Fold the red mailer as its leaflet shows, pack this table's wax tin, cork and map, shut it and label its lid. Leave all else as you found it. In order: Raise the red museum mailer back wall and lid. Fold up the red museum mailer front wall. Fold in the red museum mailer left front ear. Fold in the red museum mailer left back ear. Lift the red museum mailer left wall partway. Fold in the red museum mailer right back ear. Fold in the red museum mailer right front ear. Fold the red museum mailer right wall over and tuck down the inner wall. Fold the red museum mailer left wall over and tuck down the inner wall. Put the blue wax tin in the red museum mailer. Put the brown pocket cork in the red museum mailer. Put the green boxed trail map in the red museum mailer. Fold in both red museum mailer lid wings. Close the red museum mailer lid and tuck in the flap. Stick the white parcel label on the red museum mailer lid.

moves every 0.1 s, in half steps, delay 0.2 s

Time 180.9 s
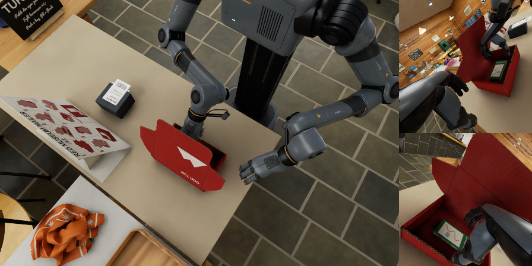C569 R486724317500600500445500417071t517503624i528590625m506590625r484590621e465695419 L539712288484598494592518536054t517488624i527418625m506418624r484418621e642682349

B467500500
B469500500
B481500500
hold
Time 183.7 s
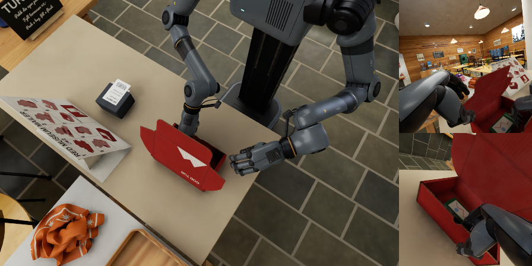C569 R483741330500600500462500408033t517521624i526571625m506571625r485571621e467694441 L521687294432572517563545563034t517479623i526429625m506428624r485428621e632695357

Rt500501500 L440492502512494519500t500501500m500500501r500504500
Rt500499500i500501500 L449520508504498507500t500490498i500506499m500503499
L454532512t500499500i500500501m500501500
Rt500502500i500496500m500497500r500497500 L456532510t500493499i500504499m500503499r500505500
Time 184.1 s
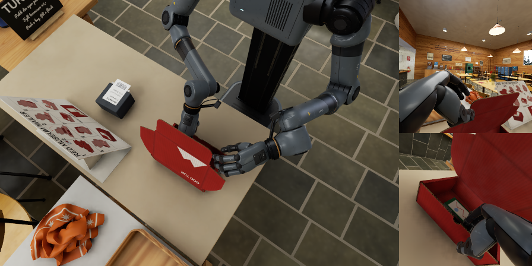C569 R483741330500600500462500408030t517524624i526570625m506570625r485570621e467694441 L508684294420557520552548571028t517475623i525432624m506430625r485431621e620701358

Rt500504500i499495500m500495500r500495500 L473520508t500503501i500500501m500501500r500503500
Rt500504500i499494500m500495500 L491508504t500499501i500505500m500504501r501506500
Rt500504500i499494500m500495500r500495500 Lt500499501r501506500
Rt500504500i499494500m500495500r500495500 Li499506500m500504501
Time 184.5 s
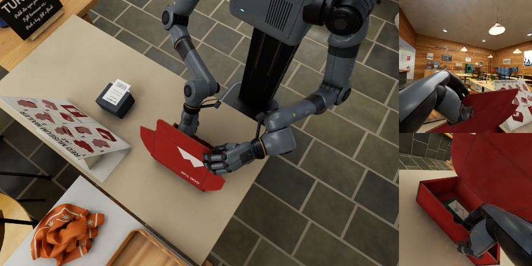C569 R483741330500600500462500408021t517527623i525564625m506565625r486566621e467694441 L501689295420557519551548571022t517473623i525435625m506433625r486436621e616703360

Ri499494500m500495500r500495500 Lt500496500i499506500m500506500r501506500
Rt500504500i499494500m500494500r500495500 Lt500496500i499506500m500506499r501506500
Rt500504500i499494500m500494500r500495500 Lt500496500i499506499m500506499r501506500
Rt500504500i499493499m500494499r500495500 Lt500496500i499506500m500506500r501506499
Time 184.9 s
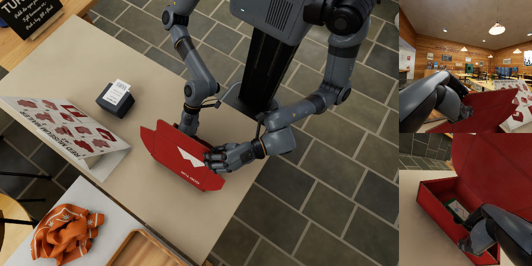C569 R483741330500600500462500408012t517530623i524558625m506560625r486561621e467694441 L502689295420557519551548571013t517469623i525441625m506439625r487443621e616703360

Rt500504500m500494499r500495500 Lt500496500i499506500
Rt500504500i500498499m500495500r500495500 Lt499496500m500505500
Rt500501500i500499500m500501500r501494500 Lt499496500m500505500
Rt501511497i499493498m500499499r501493500 Lt500496499i500505498m500502499r500502500
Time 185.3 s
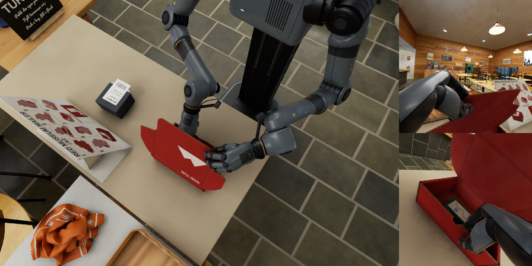C569 R483741330500600500462500408002t517535624i524554625m506552625r487554621e467694441 L502689295420557519551548571002t517465624i524447625m506446625r487449621e616703360

Rt503521491i499486494m500496497 Lt502485494i499511495m500503497r500504500
Rt504529487i498481491m500493496 Lt504474488i499517492m500506496
Lt504471486i498519491m500507496
Ri498480490m500494497 L497496497502498499500r500504498
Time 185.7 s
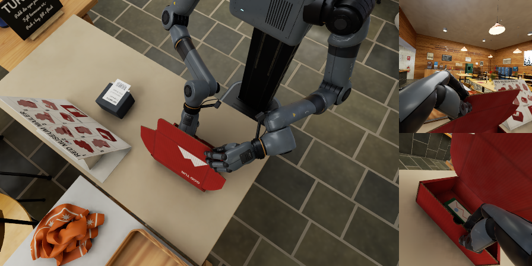C569 R483741330500600500461500408000t517538623i524553625m506551623r487548621e467694441 L502689295420557519551548571000t517462623i524448625m506448623r487451621e616703360

Rr500495497 L485488476513490497500t504473487i498520491
L468480453524482493500r500504498
R500500500 L452478433533478491500
L445484421537474490500
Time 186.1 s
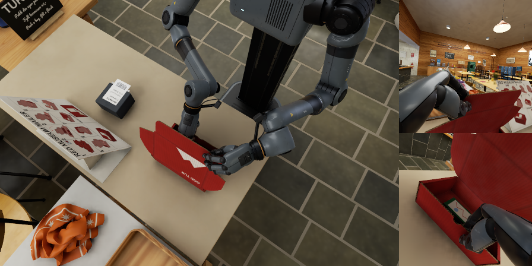C569 R483741331500600500461500408000t517538623i524553625m506550623r487547620e467694441 L499687290420557519547540579000t517462623i524448625m506448623r487453620e608703358

Rr500498499 L444492419537472490500
L448500426529478492500e427472454
L470504456495500503500e484480463
L494502490460524513500r500502499
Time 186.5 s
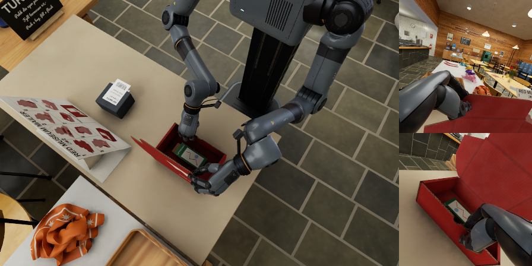C569 R483741330500600500461500408000t517538623i524553625m506550623r487547620e467694441 L487685273421558520534515593000t517462623i524448625m506448624r487453620e589699347

L517502516444532519500
L525504531439534522500
L528510536440532520500e589482482
L526518535442530517500t502474488i498523489m500503498e569480486
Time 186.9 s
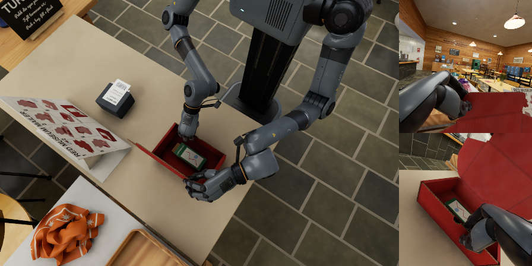C569 R483741331500600500461500408000t517538623i524553625m506550623r487547620e467694441 L488685275418555517548549573000t519462623i524446626m506450623r488455619e602697343

L525524533445530516500e537494501
L522530528443530515500e492518523
L519534525439530514500t498476489i498526488m500501500e455534543
L515544524431534514500t496478489i498526488e445524530
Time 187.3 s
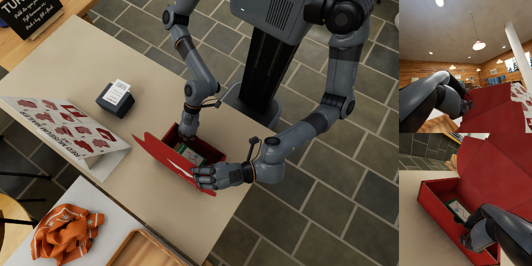C569 R483741331500600500461500408000t517538623i524553625m506550623r487547620e467694440 L493686283415551514552578534000t522459622i524443627m506451622r488455619e610696343

Rt503526488i498478490 L511554521420538516500
L507554514420538516500t499477488i498526489m500504498
L501542502434530511500
L499534498447524508500i498523490
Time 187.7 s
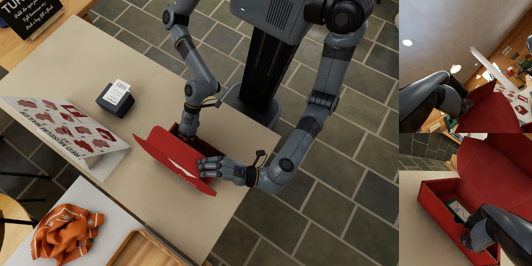C569 R483740331500600500461500408000t517538623i524553625m506550623r487547620e467694440 L496693287411546509542587476000t522460622i524443626m506449623r488455619e599698345

L497532497452522505500
L495536495442524502500
L492542490423530504500
L494536490445522499500t498485494i499512496m500504498
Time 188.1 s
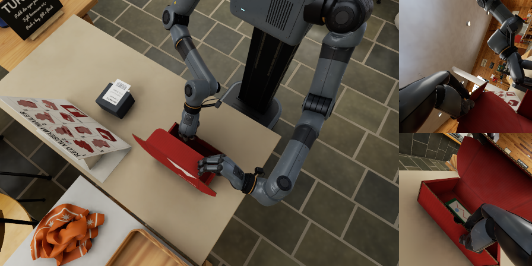C569 R483740331500600499461500408000t517538623i524553625m506550623r487547620e467694441 L496698286408539506525569432001t526462623i524443627m506448622r488455619e594694338

L500516498505500487500t498498500i500501500m500501500
L506502508548482479500t498499499i500499500m500500501r500499500
L507494512565476479500t498498499i500498500m500499500r500498500
Rt501514495i499489495m500497499r500499500 L507488512573472480500t499498499i500498500r500497500e544534548
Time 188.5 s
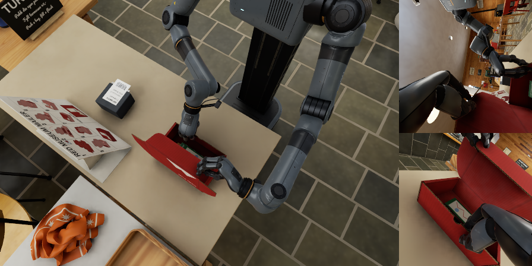C569 R483741331500600500461500408000t517538623i524553625m506550623r487547620e468694441 L496699287410542507527569433006t525466624i524442627m506446623r487454619e593693337

Rt500499500i500499500m500499500r500499500 L509482514580462484500t500499499i500497500m500499499r500497500e557538563
Ri500501500m500501500r500501500 L510476517581458489500t498507500i501489499m500492500r499488500
Rt500499500i500502500m500502500r500502500 L512472517576460492500t495513500i501486497m500486500r498483500
Rt500499500i500503500m500503500r500503500 L510476511555470495500t494510500i501491498m500486501
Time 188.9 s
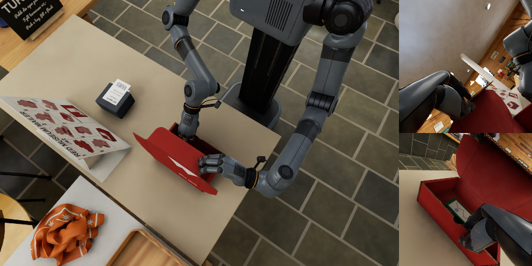C569 R483741330500600500461500408000t517536623i524554626m506551623r487547621e467694441 L498695290412547510546588489010t524466623i525438627m506442623r487447620e603700349

Rt500498500m500503500r500504500 L505488505525484498500t495505500i500498499m500493501r499489501
R500478500t500495499i501506499m500506500r499506500 L513492499t497502500i500501500m500497501
R498440500t500490500i501512499m500512501r498519502e481484495 L534482496t499507500i500495500m500494500r499491501
R484418508498496501500t500485500i502516499m500513500r498521501 L553474494t499506500m500494500
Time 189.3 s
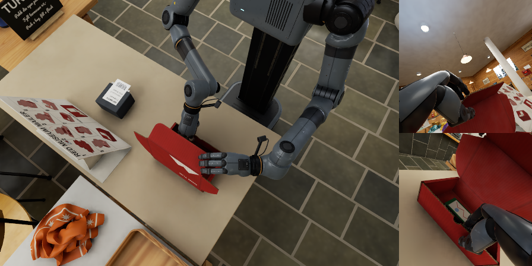C569 R483739331500600500462500408006t517534623i524557625m506555623r487551620e467694441 L500692291412547510548586518030t518476623i526430625m506430624r485431621e610702355

R462422520493490502500t500483501i502517500m500516501r498522500 L559470496
R439442531487482503500t500489501m500515501 L551470492504498499500t500501500i500499500m500500501r500499500
R419460536479472503500 L543472484509496496500i500501500
R411474538474466504500 L539474476518488492500m500501500
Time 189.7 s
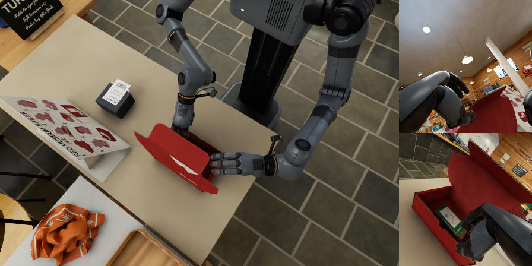C569 R473722335498600492471492405044t517516624i526577625m506575624r485577621e459688447 L513685289413548509548585520041t517482623i526424625m506424625r485424621e617701356

R411476538472464506500 L537474474532478485500
R421472539477476503500t500504500i500498500m500497500r500497500e464426580 L540476472542472481500
R438464536485496492500m500497500e474436557 L539480468543472482500
R445460532493514478500i500498500r500498500e487454544 L529496466545472482500
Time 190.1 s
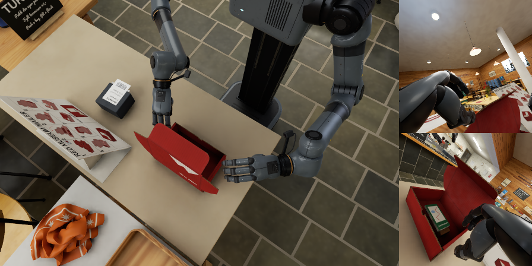C569 R455716343499597474492474404043t517517624i526577625m506577625r485577621e451674467 L521680283417556508552571548040t517481623i526425625m506425624r485424621e628696355

R442460525496528466500e497470536 L513518464546470480500
R441462513493536459500e498478524 L497536468546470480500
R443462497494536457500e499492506 L486542474546470480500
R448462477494536457500e498510483 L481544477544470480500
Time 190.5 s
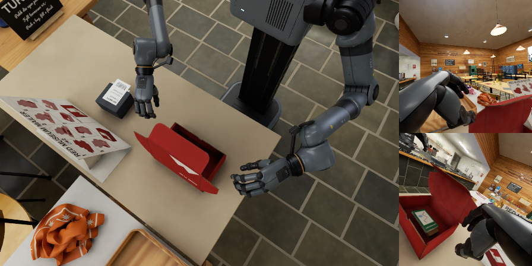C569 R444707347518593467465475410040t517519624i526575625m506575625r485575621e449666474 L524684276424564511546542578040t517481623i526425625m506425624r485424621e631694352

R455466458494536457500e500524467 L478546478544470480500
R461470449493536459500e503534455 L474544479542472481500
R464472446493536459500e504536450 L466536479535476484500
R470480445493534461500e507536446 L471524485524484487500
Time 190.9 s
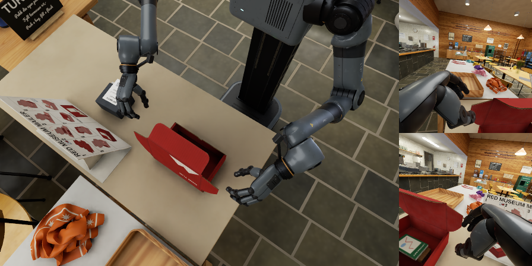C569 R436700339535583457440485422040t517519624i526575625m506575625r485575621e449670468 L520693272429569516533512594040t517481623i526425625m506425624r485424621e619697349

R477488441494530466500e508534440 L485510494
R487494454495522476500 L498502500502498499500
R497496477
hold
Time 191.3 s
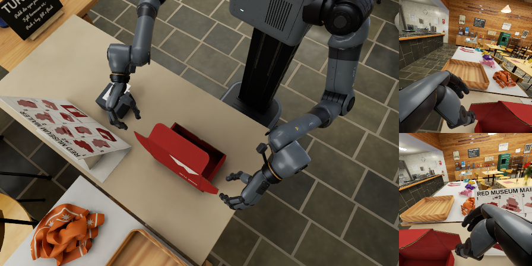C569 R431696326545571445422501437040t517519624i526575625m506575625r485575621e450677457 L516696270432571519526500596040t517481623i526425625m506425624r485424621e614697346

hold
hold
hold
R509514490t500503500i500497500m500497500r500497500 L485514503500502500500t500498500i500503500m500502500r500503500
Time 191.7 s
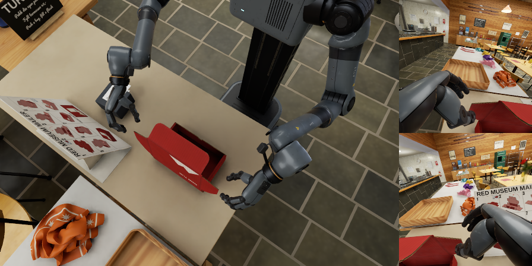C569 R431696326544571445422500438040t517519624i526575625m506575625r485575621e450677456 L516696270432571519526500596040t517481623i526425625m506425624r485424621e614697346

R519528482500502500500t500505500i500495500m500495500r500495500 L470528505t500496500i500505500m500505500r500505500
R520534478i500495500m500495500 L464534506500502500500r500505500
R518534478500504500500t500505500i500495500m500496500r500495500 L464534506500502500500t500497500i500504500m500505500r500505500
R520532478t500504499i500498500m500499500 L466534506500502500500t500497500i500503500
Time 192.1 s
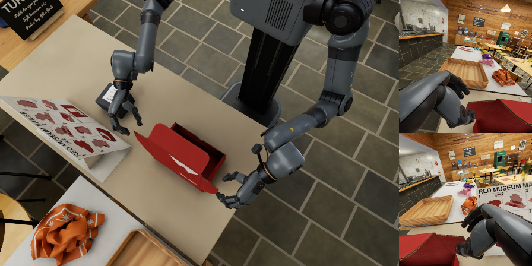C569 R434701323544571445421500438032t517523624i526571625m506571625r485571621e453680453 L511701271432571520528500596033t517479623i526429625m506429624r485428621e610698346

R521532480t499502500i500498500m500498500 L468530507t500497500i500505500m500505500r500505500
R513518487t499505500i500495500m500495500r500495500 L480518506500502500500t500497500i500505500m500505500r501506500
Rr500495500 Lt500497500i500505500m500505500
Rt500505500i500495500m500495500r500495500 Lt500497500i500505500m500505500r501506500
